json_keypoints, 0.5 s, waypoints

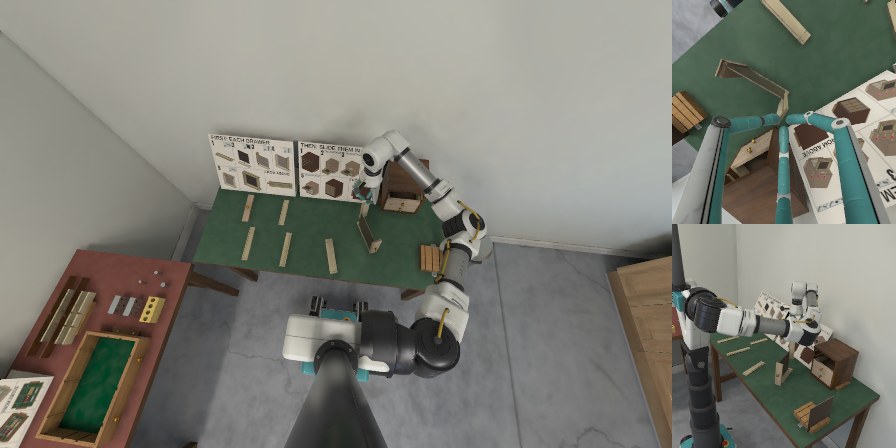R 561 -65 265, 0 0 -100, 89 45 0, 10, tips 0 -14 198, 9 5 197, -9 5 196. Base. Camera 37 0 1179, 39 5 -92, 12 -99 0
{"arm": {"points": [561.1, -64.4, 384.8, 547.1, -71.6, 264.9, 574.3, -57.9, 264.7], "thumb": [0.0, -13.7, 197.6], "index": [9.1, 5.0, 196.5], "middle": [-9.4, 5.4, 196.5]}, "base": [0.0, 0.0, 0.000]}

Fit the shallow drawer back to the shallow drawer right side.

{"arm": {"points": [560.6, -63.0, 371.9, 539.1, -73.5, 251.9, 582.3, -51.9, 252.0], "thumb": [0.0, -20.7, 199.7], "index": [17.8, 9.9, 199.9], "middle": [-18.0, 10.5, 199.8]}, "base": [0.0, -0.9, 0.000]}
